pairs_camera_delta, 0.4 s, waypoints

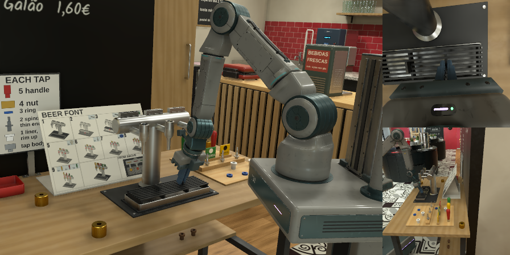R -35 185 1404, -29 83 49, 78 -9 62, 5. Base. Camera 581, 6 -97 -24

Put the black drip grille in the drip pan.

position x=-1 y=+11 z=+3 rotation rx=+0.0 ry=+0.0 rz=+0.1 grip=-5 | base forward=+0 left=+0 turn_left=+0.0
